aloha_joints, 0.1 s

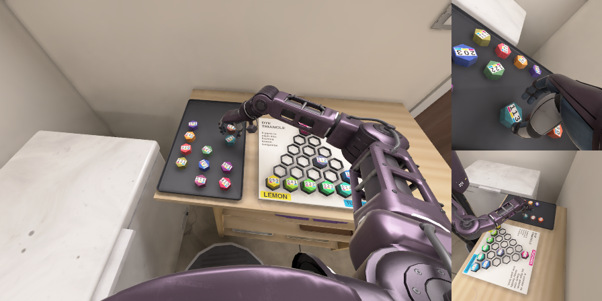R joints 68 39 -77 92 79 -53 -11, 535 -59 905, 0 0 -100, 50 86 0, 40, tips 12 13 104, 20 66 105, 5 66 105, -9 34 55, -18 33 50. Torso joints 675. Base. Camera 123 -8 1385, 57 -4 -82, -8 -100 0
[1.182, 0.680, -1.340, 1.607, 1.382, -0.923, -0.190, 0.50, 0.012, 0.013, 0.104, 0.020, 0.066, 0.105, 0.005, 0.066, 0.105, -0.009, 0.034, 0.055, -0.018, 0.033, 0.050, 0.675, 0.000, 0.000, 0.000]

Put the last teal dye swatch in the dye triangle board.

[1.156, 0.672, -1.346, 1.587, 1.370, -0.898, -0.206, 0.50, 0.012, 0.013, 0.104, 0.020, 0.065, 0.105, 0.005, 0.065, 0.105, -0.009, 0.034, 0.055, -0.018, 0.033, 0.050, 0.675, 0.000, 0.000, 0.000]
